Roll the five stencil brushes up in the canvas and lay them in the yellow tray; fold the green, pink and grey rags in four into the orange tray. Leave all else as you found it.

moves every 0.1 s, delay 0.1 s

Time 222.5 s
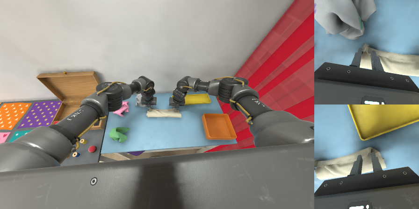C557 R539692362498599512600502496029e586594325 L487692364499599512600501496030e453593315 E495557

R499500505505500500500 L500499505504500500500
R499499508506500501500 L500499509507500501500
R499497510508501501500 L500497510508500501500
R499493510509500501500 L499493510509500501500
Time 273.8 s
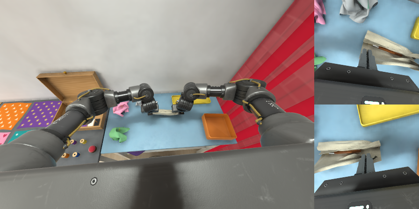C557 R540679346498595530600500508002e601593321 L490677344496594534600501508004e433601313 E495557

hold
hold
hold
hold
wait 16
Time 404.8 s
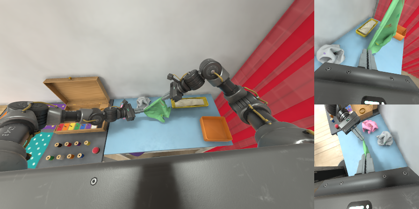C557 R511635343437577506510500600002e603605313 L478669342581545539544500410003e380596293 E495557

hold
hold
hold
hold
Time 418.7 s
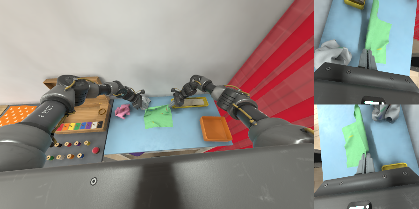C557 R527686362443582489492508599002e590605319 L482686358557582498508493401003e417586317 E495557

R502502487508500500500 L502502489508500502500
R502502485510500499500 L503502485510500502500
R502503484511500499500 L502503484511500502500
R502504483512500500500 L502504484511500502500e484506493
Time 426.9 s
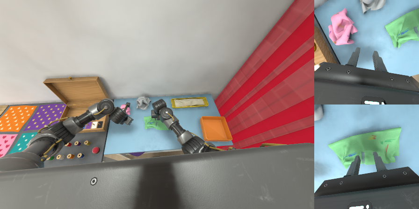C557 R506701339500600505600500505039e549643272 L449686333500594533583519448039e393620282 E495557

R497525500496501500500 L492498504496493499500e498488513
R498523500e497496509 L491498504496493499500e499489511
R500518500499500500500e501497508 L493498502496494499500e499490510
R501513500e502498506 L496498501497495499500e499491508
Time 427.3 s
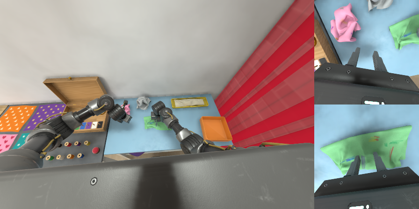C557 R505711339500600500600500504039e548641275 L446686334498596528588514456039e393616286 E495557

R501508500 L498498501e498493506
R500504500 L498499500499499500500e498494505
Le499495504
hold
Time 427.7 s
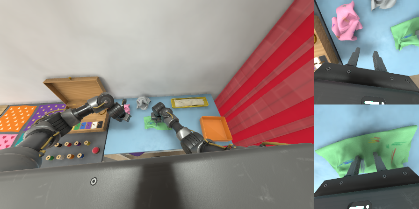C557 R505714339500600500600500504039e548640277 L444685334498597526590513459039e392613289 E495557

hold
hold
hold
R500501500
R500502500
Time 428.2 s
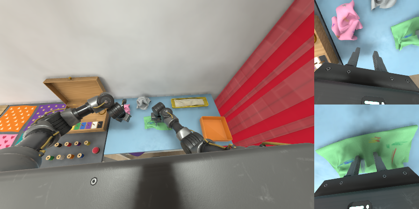C557 R505714339500600500600500504039e548641277 L444685334498597525590513458039e392612290 E495557

R500503500
R500503500500500500492
R500503500
hold
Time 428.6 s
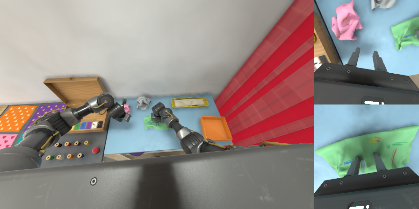C557 R505714339500600500600500504039e548640277 L444685334498597525590513458039e392612290 E495557

hold
R501503500500500500495
hold
hold
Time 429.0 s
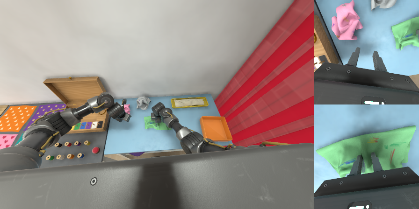C557 R505714339500600500600500505027e548640277 L444685334498597525590513458039e392612290 E495557

hold
R501502500500500500492
hold
hold
R501503499
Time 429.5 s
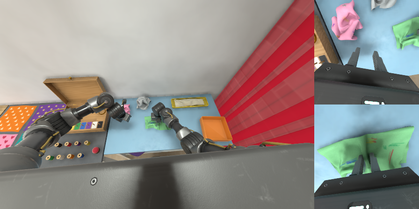C557 R505714339500600500600500505019e548640277 L444685334498597525590513458039e392612290 E495557

R501503499500500500495
hold
R501503500500500500492
R501503500499500500492
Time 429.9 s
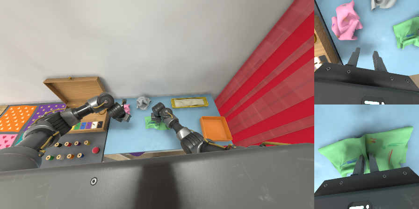C557 R505714339500600500600500505009e548641277 L444685334498597525590513458039e392612290 E495557

R500502500499500500495
R500502500500500500495
R501503500500500500495
R501503499
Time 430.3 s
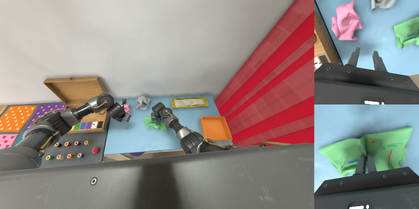C557 R505714339500600500600500505008e548640277 L444685334498597525590513458039e392612290 E495557

hold
hold
hold
R501502499
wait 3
R501501500
R501499500
R501496499
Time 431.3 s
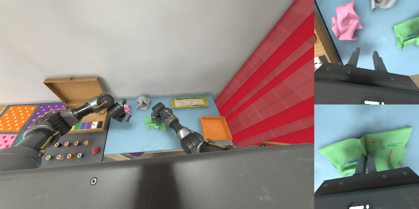C557 R505714339500600500600500505008e548640277 L444685334498597525590513458039e392612290 E495557

R501492499
R502489500501500499500
R502486500502500499500
R502484499502500500500
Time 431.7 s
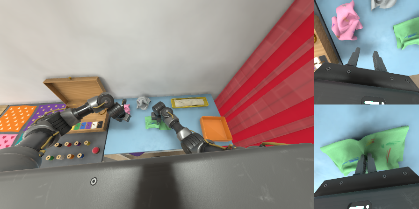C557 R506711339500600500600500505007e548641276 L444685334498597525590513458039e392612290 E495557

R503482500502500501500
R503481501502500500500
R503481500502500500500
R503481500502500500500
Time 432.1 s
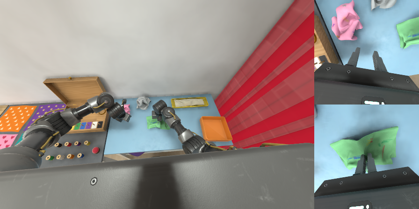C557 R507704339500600504600500505007e550642273 L444685334498597525590513458039e392612290 E495557

R503484500502500500500
R502487500
R501492500501500500500
R501496500
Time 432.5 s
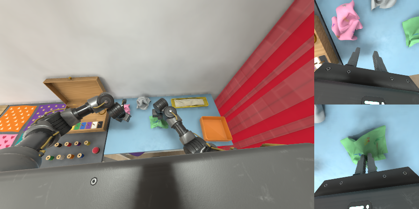C557 R508697339500600506600500505007e551643271 L444685334498597525590513458039e392612290 E495557

R500498500
R500499500
hold
hold
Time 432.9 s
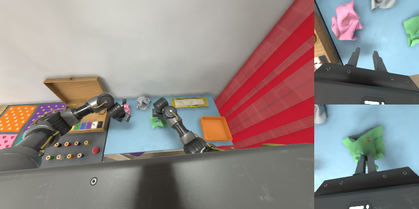C557 R508695339499600507600500505007e551643271 L444685334498597525590513458039e392612290 E495557

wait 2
R501499500500501500500
R502497501500502500500
R506493502501503500500
R510489504501505500500
R515482506502508501500
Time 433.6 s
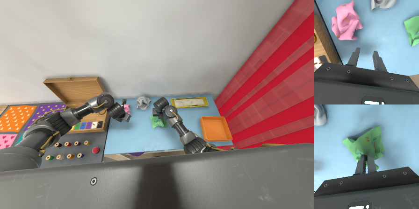C557 R509694340500600507600500502007e552644271 L444685334498597525590513458039e392612290 E495557

R519476507502510501500
R523474508503512501500
R525474510503513502500
R526477510502514502500
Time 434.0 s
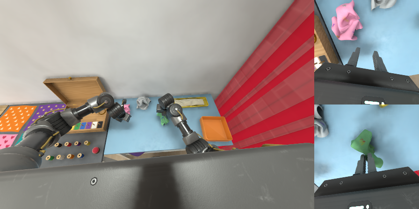C557 R517685343499599511599502488007e555644270 L444685334498597525590513458039e392612290 E495557

R528480509501515501500
R529487509501515501500
R530492509501515502500
R532496508500516502500
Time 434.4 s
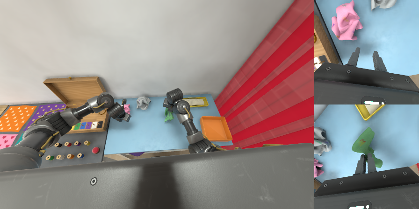C557 R528677347499599513594505467007e558644270 L444685334498597525590513458039e392612290 E495557

R533498508500516502500
R533498508500516502500
R532498508500516501500
R532498508500516501500
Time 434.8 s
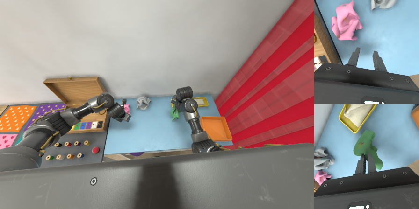C557 R542675350498599514584509446007e562645271 L444685334498597525590513458039e391612290 E495557

R532499508500516502500
R532499508500516502500
R532498508500516502500
R532498508500516502500
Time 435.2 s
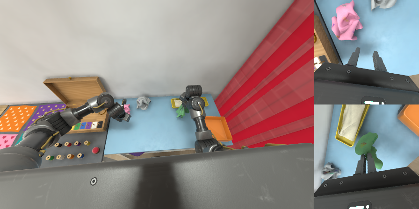C557 R556675354499599514568511428006e566644273 L444685334498597525590513458039e392612290 E495557

R532499508500516502500
R532499508500516502500
R533498508500515501500
R534498507500515501500
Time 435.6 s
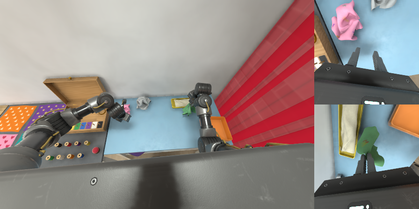C557 R569674357499599514549513414002e569643275 L444685334498597525590513458039e392612290 E495557

R535499506500515502500
R536500505500513502500
R537501504499512501500
R538502502499511500500
